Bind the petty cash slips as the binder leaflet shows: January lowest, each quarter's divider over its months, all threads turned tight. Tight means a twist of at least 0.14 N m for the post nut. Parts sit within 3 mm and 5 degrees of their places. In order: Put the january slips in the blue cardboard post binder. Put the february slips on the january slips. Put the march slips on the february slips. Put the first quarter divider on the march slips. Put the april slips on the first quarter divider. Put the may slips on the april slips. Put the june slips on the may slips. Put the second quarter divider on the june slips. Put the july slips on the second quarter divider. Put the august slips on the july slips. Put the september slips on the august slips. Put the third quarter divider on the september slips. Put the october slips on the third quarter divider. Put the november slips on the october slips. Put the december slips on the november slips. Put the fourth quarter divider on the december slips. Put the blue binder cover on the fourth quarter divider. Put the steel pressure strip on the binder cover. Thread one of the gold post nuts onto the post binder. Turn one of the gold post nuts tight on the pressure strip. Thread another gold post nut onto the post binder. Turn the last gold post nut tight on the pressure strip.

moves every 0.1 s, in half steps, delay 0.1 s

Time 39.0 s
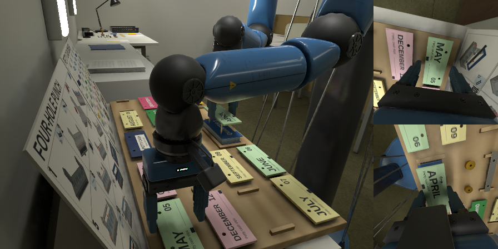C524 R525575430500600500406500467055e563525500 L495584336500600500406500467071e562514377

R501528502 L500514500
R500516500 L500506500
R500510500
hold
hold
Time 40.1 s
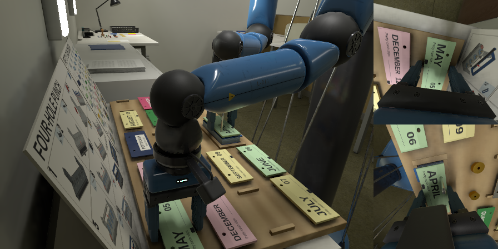C524 R525582430500600500406500467057e563525500 L495588336500600500406500466060e562513377

hold
hold
L501498502500500500493
R500490500 L501490502500500500504
R500472500 L500476500
R498446501 L502452509
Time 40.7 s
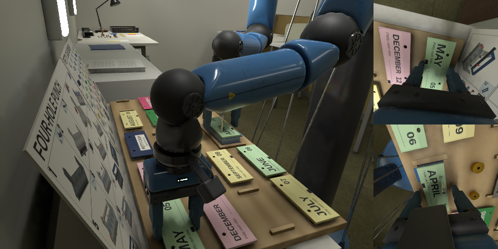C524 R525582430500600500406500467079e563525500 L495587336500600500406500466055e562514377

R495420504 L508424527
R473420514 L515418552
R438448529 L523430574
R414480540500500500500 L525450590
R407504543 L528468600
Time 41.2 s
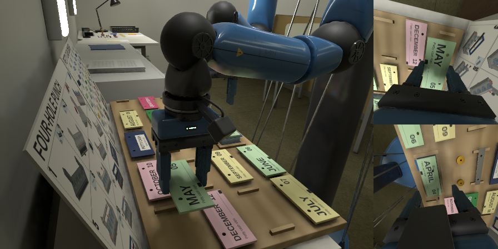C524 R518565433500600500406500467079e561525498 L498569346499600499406499466055e569518384

R407522543 L531482603
R408532542 L532490605
R410538541 L533496606
R413544541 L532500605
R420542538 L531500606
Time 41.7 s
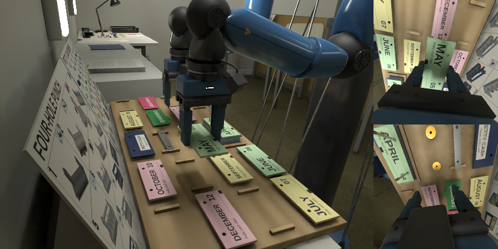C524 R495569445501600499406501467079e555524494 L506564372499600499406499466055e582523395

R435534531 L532500608
R455524520 L532502608
R472516512 L532502605
R485508507 L533500606
L533500606
